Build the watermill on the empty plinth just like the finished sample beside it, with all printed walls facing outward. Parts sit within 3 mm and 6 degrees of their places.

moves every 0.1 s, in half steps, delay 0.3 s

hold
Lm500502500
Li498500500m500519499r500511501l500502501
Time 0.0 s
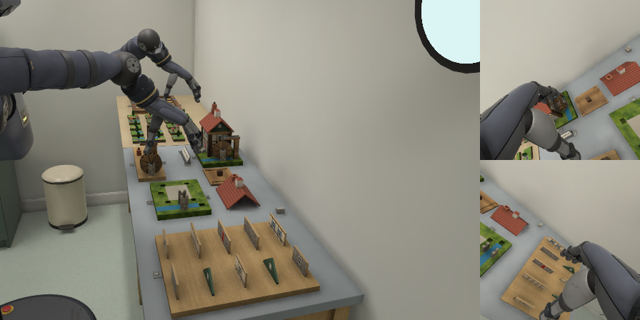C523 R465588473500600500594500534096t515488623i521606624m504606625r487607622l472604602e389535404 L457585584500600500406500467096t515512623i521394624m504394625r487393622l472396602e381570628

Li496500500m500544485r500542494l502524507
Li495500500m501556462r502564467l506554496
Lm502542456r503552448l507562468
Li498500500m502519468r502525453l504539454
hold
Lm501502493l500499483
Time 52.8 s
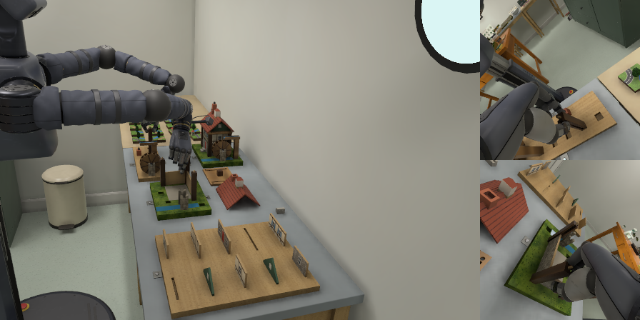C523 R460640561486598489524492403002t514533625i516557627m507544569r490541561l479540555e447572517 L418631633500600500596500529004t516467624i516440626m506456569r490459561l478460555e371564654

R500432498i500499500m500500502r500500502l500500502e492432500 L513430458500482500500
R513442484500494500500e494432491 L518426430500470500500
R527452467500486500500i500499500r500500502l500500501e497430477 L523424407500462500500
R546464446500476500500e503436456 L526426393500456500500
R559474428500470500500e511450435 L528430383500452500500e524462474
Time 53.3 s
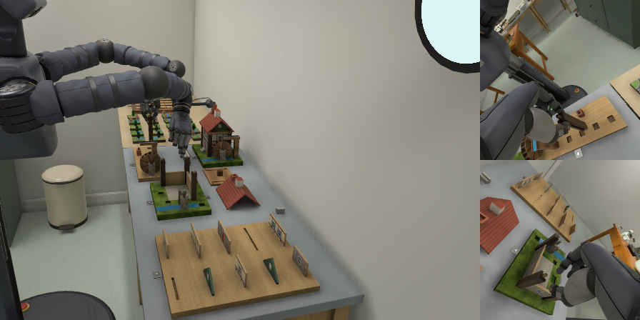C523 R461623560486598489526492404009t515530624i515565625m507543573r490540565l479539559e446555516 L421614624500600501591499541004t516467624i516440626m506456569r490459561l478460555e372557652

R570482418500466500500e516464420 L526440381498450500500e524464472
R575488413500462500500e516472409 L524452380498450500500e522468474
R575496411500462500500e515482405 L524466380498450500500e522474472
R573502413502462500500e514494401 L526478381498450500500e524476470
R573506413500462498500 L528494381498450500500e530496471
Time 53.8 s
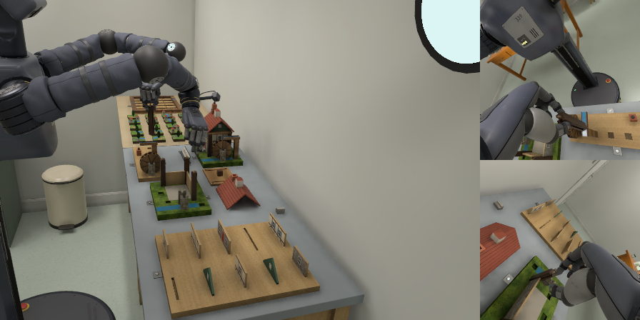C523 R478616540490598485553493416009t515530624i515564625m507544574r490540566l478539559e449542497 L428596593500600501564499577004t516467624i516440626m506456569r490459561l478460555e378547645

R575510411500460498500 L532506382498450498500
R575516411500460500500e503528393 L535524385498450498500
R575518413502462500500e501546392 L539542386498450498500
R575522411502462498500e493554393 L545564387498450498500
R575524409502462498500e485544403 L551582390498452498500e552514435
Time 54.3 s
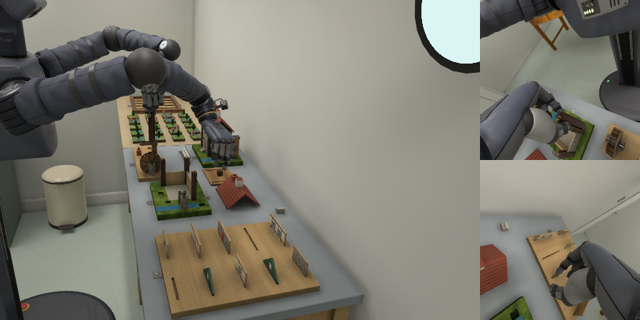C523 R499618516496599483580493441009t515530624i515564625m507544574r490540566l478539559e451543469 L436595560499600501522499598004t516467624i516440626m506456569r490459561l478460555e387543635

R573526409500462498500 L550590402498456498500t502495499i500504499m500500499e552528435
R575526413500462498500e478542426 L548590416498460498500
R575528413502462500500 L539578438499470496500
R575528409502462500500 L529564459501480496500
R575528411502462498500 L516546481
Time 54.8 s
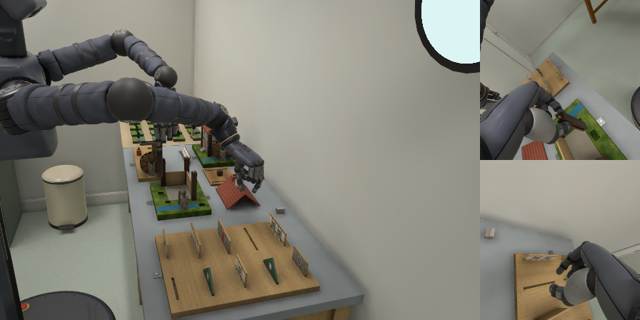C523 R521625491502599484596494474009t515530624i515564625m507544574r490540566l478539559e447555444 L449616532499600500479500598004t517466624i516439626m506456568r490459561l478460555e401546617

R574530415502462498500 L505528497498496498500
R569530420502464498500 L501514504
R561528431502468498500
R548528446502478498500 L500500500t499496499
R534528464500486498500
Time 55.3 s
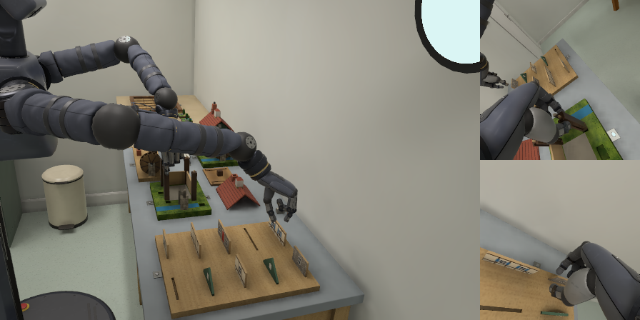C523 R541633467506599486599495510009t515530624i515564625m507544574r490540566l478539559e444565436 L453627527500600500470500595004t517466625i516439626m506456568r490459561l478460555e405550610

R518524483500492498500e509516516
R505520497
hold
R500502502500500500500
hold
